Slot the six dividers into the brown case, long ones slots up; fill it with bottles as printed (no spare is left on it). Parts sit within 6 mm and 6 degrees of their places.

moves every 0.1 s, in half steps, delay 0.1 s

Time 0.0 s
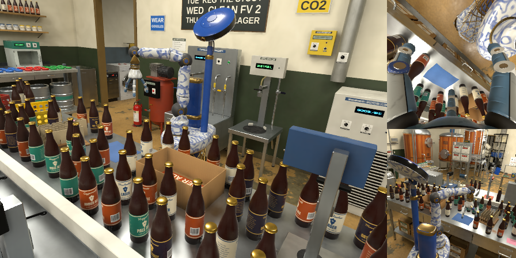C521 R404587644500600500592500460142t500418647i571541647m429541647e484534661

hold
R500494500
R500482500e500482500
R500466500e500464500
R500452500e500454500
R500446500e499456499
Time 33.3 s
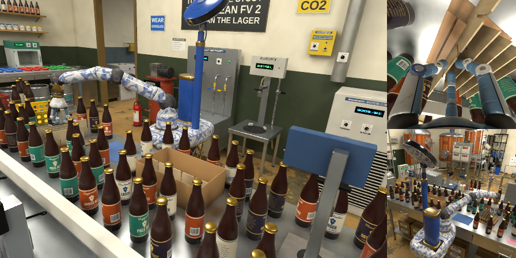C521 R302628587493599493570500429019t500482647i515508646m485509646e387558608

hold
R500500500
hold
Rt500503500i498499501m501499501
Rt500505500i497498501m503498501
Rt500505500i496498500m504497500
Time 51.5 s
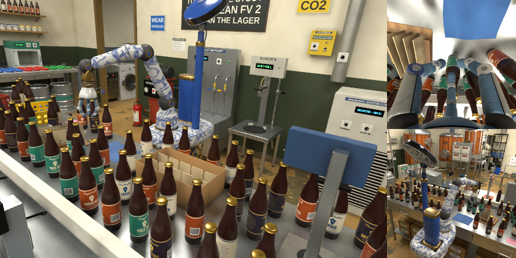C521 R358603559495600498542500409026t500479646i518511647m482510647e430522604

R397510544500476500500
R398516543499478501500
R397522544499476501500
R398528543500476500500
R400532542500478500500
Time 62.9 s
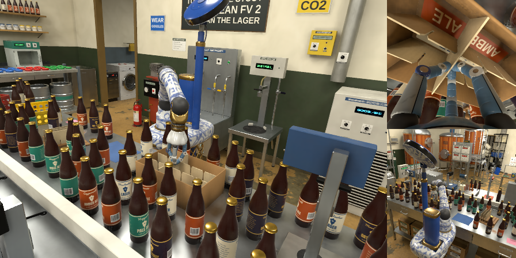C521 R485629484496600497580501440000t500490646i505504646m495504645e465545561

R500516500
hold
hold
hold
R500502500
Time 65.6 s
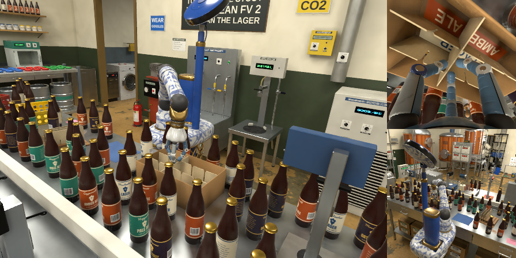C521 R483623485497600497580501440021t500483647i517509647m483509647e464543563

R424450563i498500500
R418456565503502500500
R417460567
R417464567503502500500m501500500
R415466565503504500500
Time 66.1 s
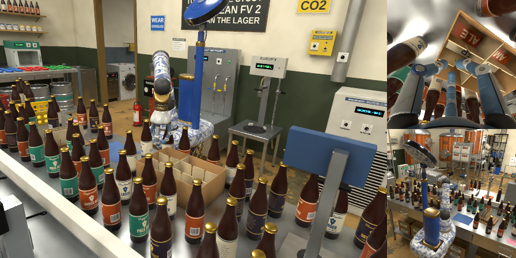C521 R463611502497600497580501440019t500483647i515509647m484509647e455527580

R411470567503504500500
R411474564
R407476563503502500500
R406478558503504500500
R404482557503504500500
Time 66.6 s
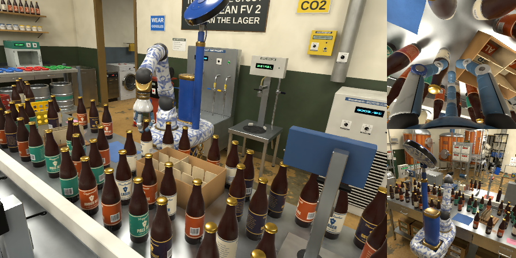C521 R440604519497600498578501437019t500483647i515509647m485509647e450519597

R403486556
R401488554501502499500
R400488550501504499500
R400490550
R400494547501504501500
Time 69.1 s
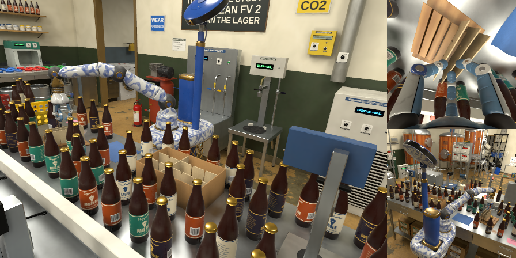C521 R313618576501600500570500429019t500483647i515509647m485509647e390555602

hold
hold
hold
R500518500
R500536500
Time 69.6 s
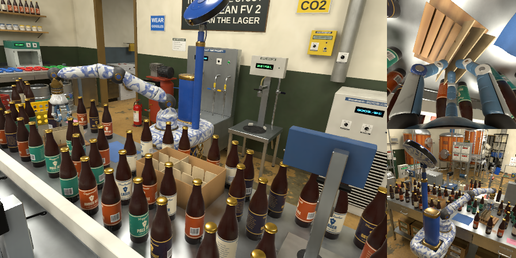C521 R313618576500600500570500429019t500483647i515509647m485509647e390555602

R499542499
R500538500
R501536499
R500530500
R500518500
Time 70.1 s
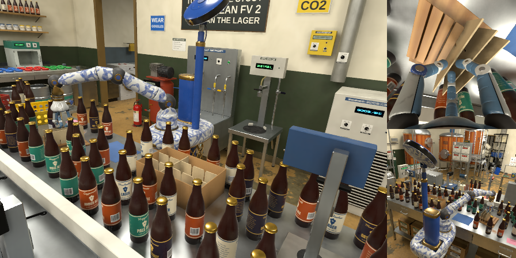C521 R313629575500600500570500429019t500483647i515509647m485509647e390556602

hold
hold
hold
R500500500t500506500i495497500m505497500
hold
Rt500506500i494497500m505497500
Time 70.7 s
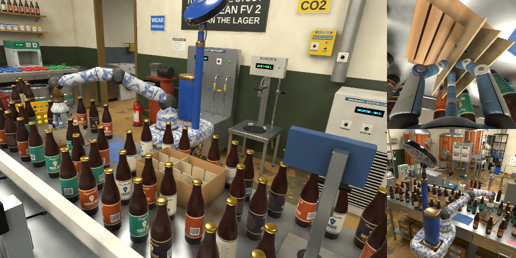C521 R313630576500600500570500429014t500486647i513508647m487508647e389556602

Rt500506499i494497499m505497499
Rt500504499i494496499m505497499
Rt500500499i494496499m501499499
Rt500505497i494496496m505496497
Rt500514492i486491489m514491490
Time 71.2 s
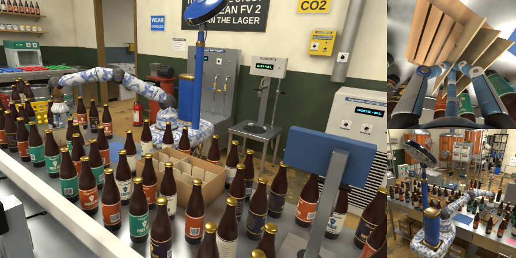C521 R313630576500600500570500429004t500489647i507505648m491506647e389556602

Rt500522487i479486482m522486483
Rt500522487i478485481m523485482
hold
hold
R500478500i479484482m521485483
R500454500
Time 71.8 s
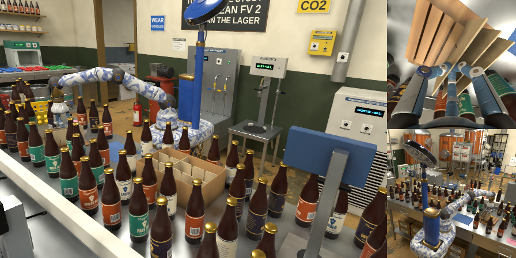C521 R313630576500600500570500429000t500492646i505505646m494505645e390556602

R501440501
R501436501
R500430500i477485481m523486482
R501428501
R509428506501500501500
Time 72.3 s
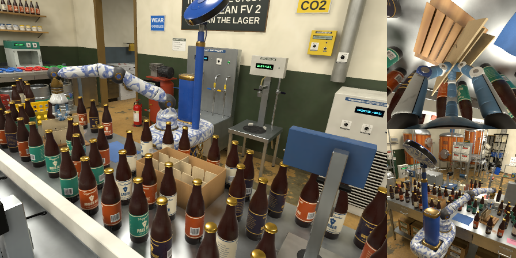C521 R313615576500600500570500429000t500492646i505505646m494505645e390555602

R518430510503500503500
R535436507503500503500
R551446500504500501500
R575456490
R596464483
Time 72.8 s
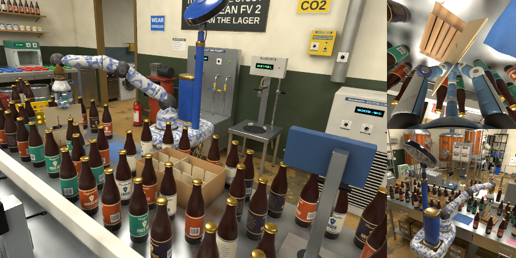C521 R319598577497600502570503429000t500492646i505505646m494505645e397545603

R607470480500500500500
R612472478e598428509
R609472478
R609472475
R609472473
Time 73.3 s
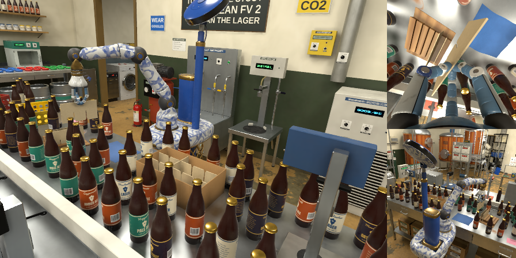C521 R349590571496600502570504429000t500492646i505505646m494505645e426522608

R607472471501496496500
R604472468
R603472467500496497500
R604472466500494497500
R604472463501494496500
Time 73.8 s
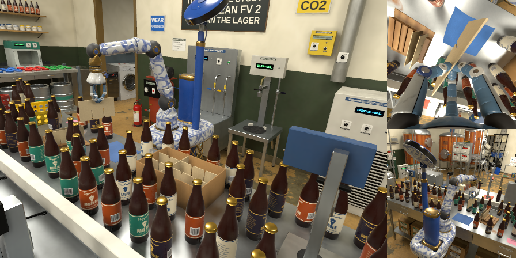C521 R374583564497600502571504430000t500492646i505505646m494505645e440516613

R603472458501496496500
R602472457501496496500
R604472454500494497500
R602474451500494497500
R599476449500496497500
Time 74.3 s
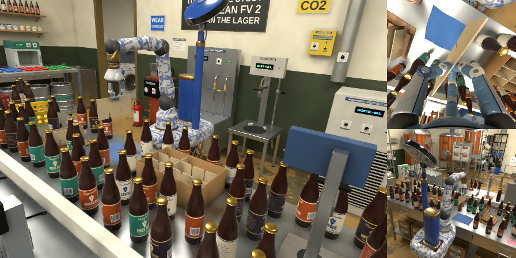C521 R401576553499600503575503434000t500492646i505505646m494505645e451514617

R597476447501496496500
R597478444501496496500
R597482442500496497500
R596486440500496497500
R594488439500496497500
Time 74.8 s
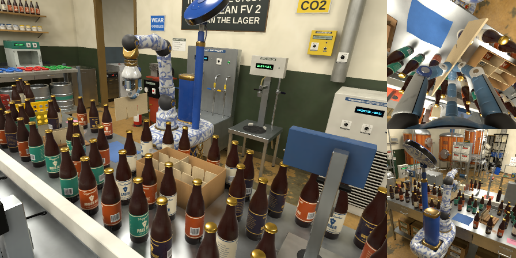C521 R427570539500600504577503437000t500492646i505505646m494505645e453514614

R593490437500494497500
R592492436
R592494433500496497500
R590496432499496496500
R590498429497496497500
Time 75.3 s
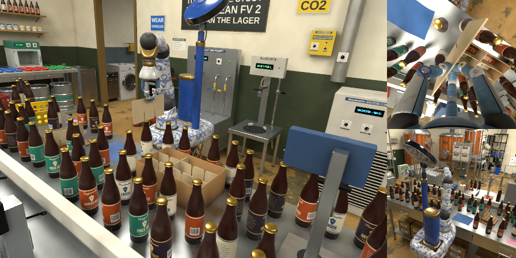C521 R452568523501600505580502440000t500492646i505505646m494505645e452517600

R590498432499496499500
R587498432499496499500
R582498432
R566500445
R548500460
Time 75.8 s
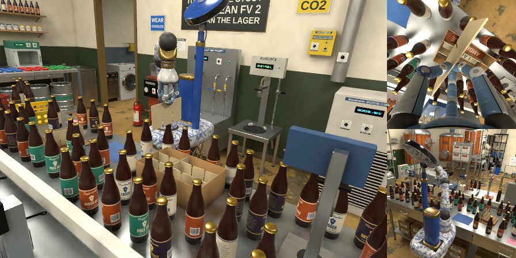C521 R475567505502600505582501442000t500492646i505505646m494505645e458529578

R523500480499500499500
R507500493
hold
hold
hold
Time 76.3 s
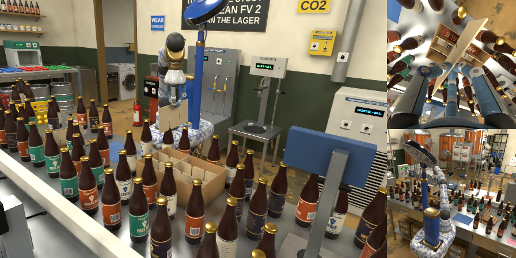C521 R481567499503600504582500442000t500492646i505505646m494505645e462535570

B500507500
B501517500
B501528499
B501533499
B501534499
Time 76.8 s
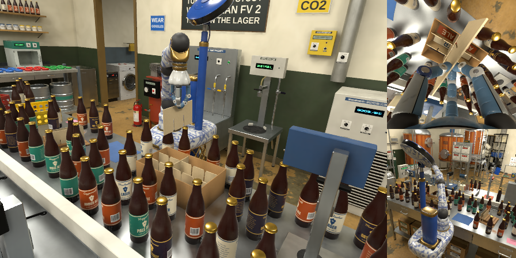C521 R488567494503600504582500442000t500492646i505505646m494505645e467535567

B502528499
B501518499
hold
hold
hold
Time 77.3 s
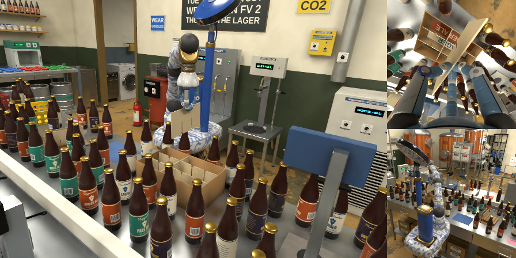C521 R495567489503600504581500442000t500492646i505505646m494505645e476535559

hold
hold
hold
hold
hold
R503522486
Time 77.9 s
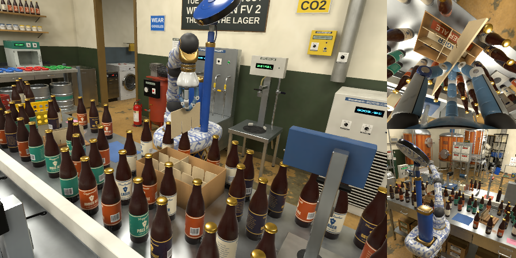C521 R495567488503600504581500442000t500492646i505505646m494505645e476535559

R505548469
R507572453
R508582446
R508588449
R507588456
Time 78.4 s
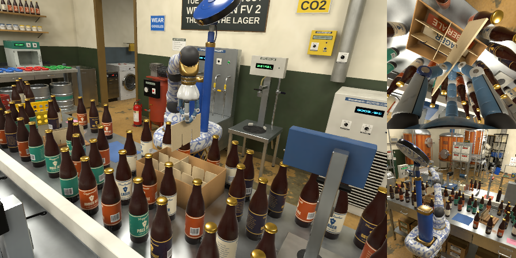C521 R496581480503600505581501442000t500492646i505505646m494505645e477541553

R504572470
R501554484
R500526494i477484480
R500508500
hold
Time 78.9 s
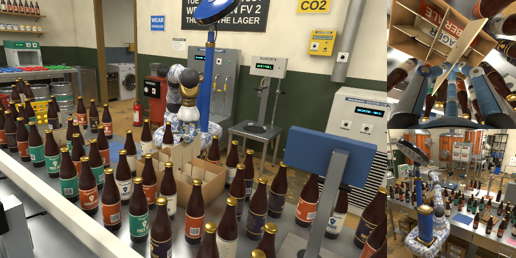C521 R497597473503600504581500442000t500492646i505505645m494505645e477547549

hold
R501508504501500501500
R503516506504502501500
R504518504
R503516503
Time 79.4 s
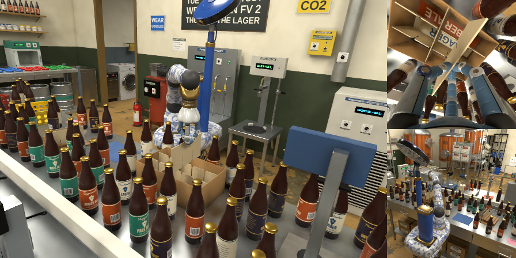C521 R498599474502600506581502442000t500492646i505505645m494505645e477547549

R500514500
R497510497
R496512496
R497512497
R500514500499500501500
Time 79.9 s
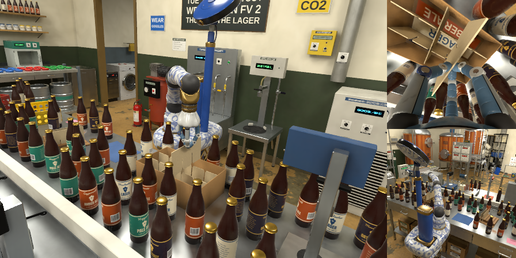C521 R498603473502600506581502441000t500492646i505505645m494505645e477547548

R501518501
R504520504497500503500
R503524506496500501500
R503528506494500503500
R501532504
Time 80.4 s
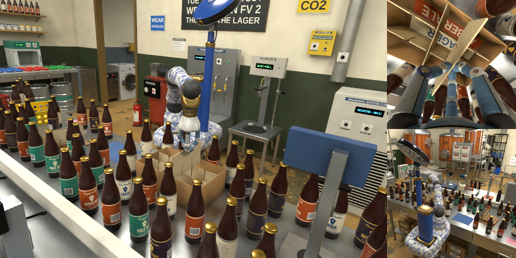C521 R498608474501600504581502441000t500492646i505505645m494505645e476545550

R503534503497500503500
R503534503
R501532501
R500530500
R499532501
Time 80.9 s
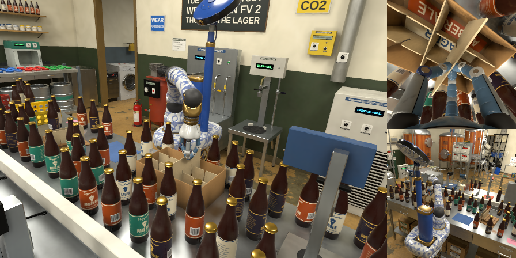C521 R499617475499600502581502441000t500492646i505505645m494505645e476544551

R500534500
R499540501
R500544500
R500536500
R500524500
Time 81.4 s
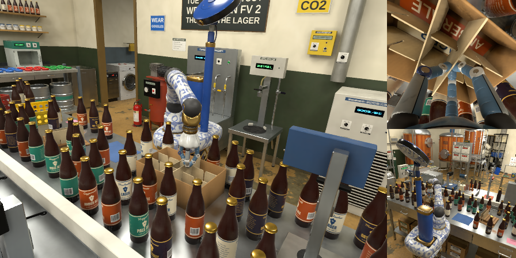C521 R499627475499600502581502441000t500492646i505505645m494505645e476546549

R500516500
R499514501
hold
R500502500
hold
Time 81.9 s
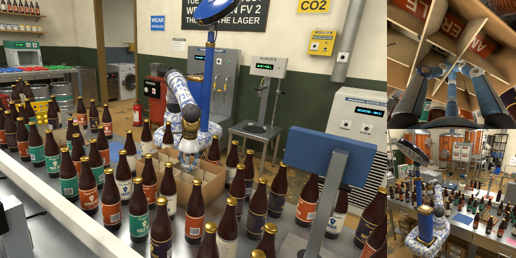C521 R499632475499600502581502441000t500492646i505505645m494505645e475547548

hold
hold
R500502500
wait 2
Rt500516491i482488486m517489487
Rt500505497i494496496m506496496
Rt500499500i501500500m499500500
Rt500499500i501500500m499500500
Rt500499500i501501500m499501500
Rt500498500i502501500m498501500
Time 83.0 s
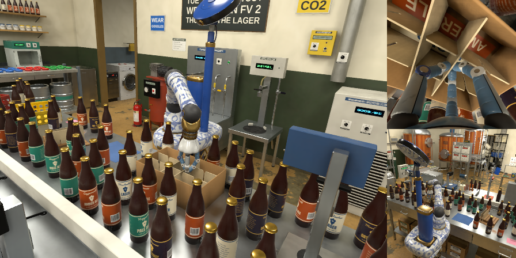C521 R499632475499600502581502441003t500489646i507506646m492506645e476547548

Rt500495500i506503500m495502500
Rt500491500i509504500m493503501
Rt500494500i508503501m494502501
Rm495502501
Ri505501501m495501501
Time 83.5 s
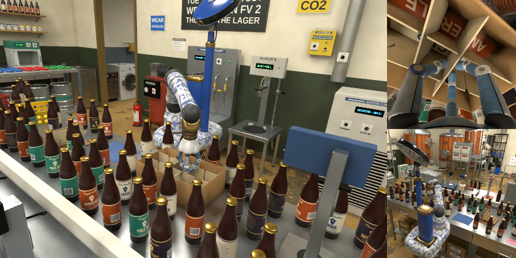C521 R499632475499600502581502441017t500481646i512509646m487509646e476547548

Ri506501501m494501501
Ri507501501
Ri507501502m494501502
Ri508501502m493501502
Ri508501503
R500498500t500501500i504500502m496500501
R500474500t500504499i499498499m502498499
R494446506t500509496i491494495m509494495
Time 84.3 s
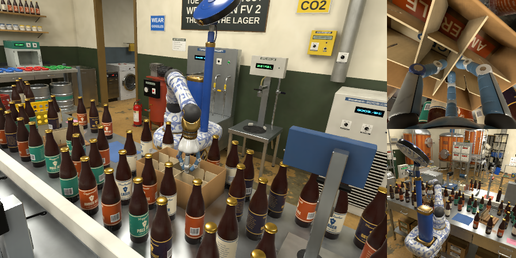C521 R499631475499600502581502441020t500482646i516509646m484509646e475547548

R470434527t500512494i484491491m516491491
R439438550t500497502i502502502m497502502
R420446561
R415452565500502500500
R414458567
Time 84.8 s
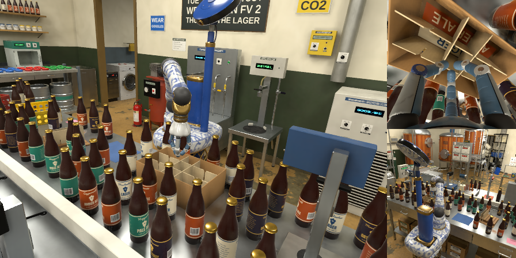C521 R484615486499600501580501440016t500483647i514508646m486508646e468532563

R411460570501502501500t500499500
R410464568501504501500i501500500
R410468568
R408470567501504501500
R406472567
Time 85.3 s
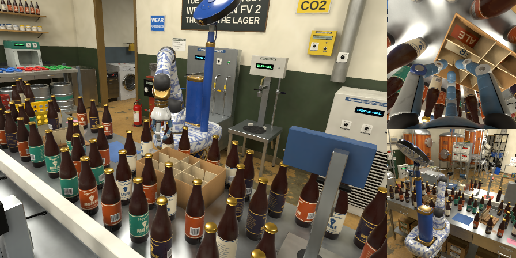C521 R463606502499600500579501439019t500483647i515509646m485509646e463522579

R406476567501504501500
R401480566
R401482563501502501500
R401486560501504501500
R401488557
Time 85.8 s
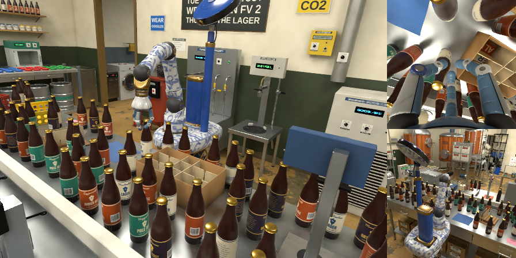C521 R438601519498600500577502437019t500483647i515509646m485509646e461517594

R400490556500504503500
R396492554
R396494551499502501500
R397498547500502500500
R396500549500504500500
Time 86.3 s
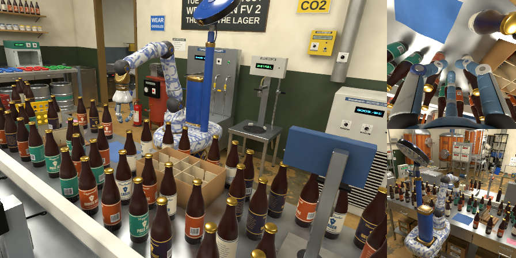C521 R411599533497600499576501435019t500483647i515509646m485509646e458516599

R393502549500504503500
R393504546
R394506544500502503500
R394508544499504501500
R394510544499504501500
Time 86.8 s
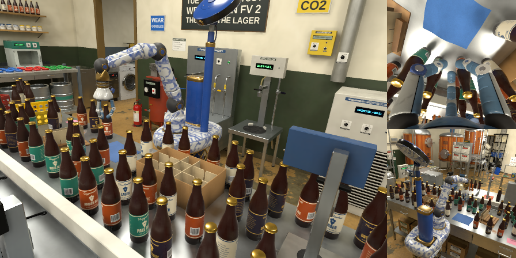C521 R384600545497600499574502433019t500483647i515509646m485509646e448519598

R393512543
R391514542500502503500
R393518540500504503500
R393522540497504503500
R394526539497504503500
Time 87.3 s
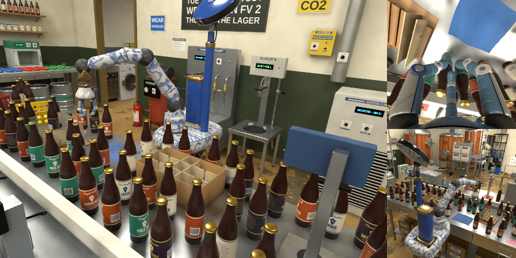C521 R355603557496600499572502431019t500483647i515509646m485509646e431527595

R397532539
R398536537500502503500
R400542536500502503500
R405546533
R427540526499502501500
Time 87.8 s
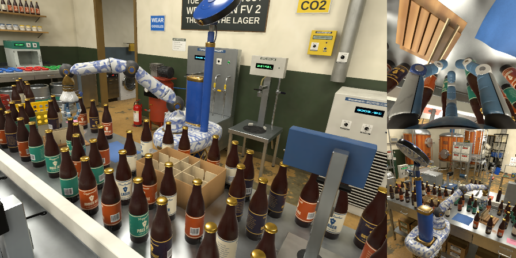C521 R329613567496600498571502429019t500483647i515509646m485509646e411544595

R448532516
R473516507
R490506501
R500500500500500503500
hold
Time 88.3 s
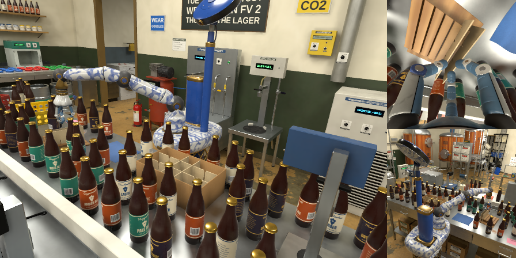C521 R320618570496600498570501429019t500483647i515509646m485509646e400559595

hold
R496518499
R490534499
R492542500
R494538500
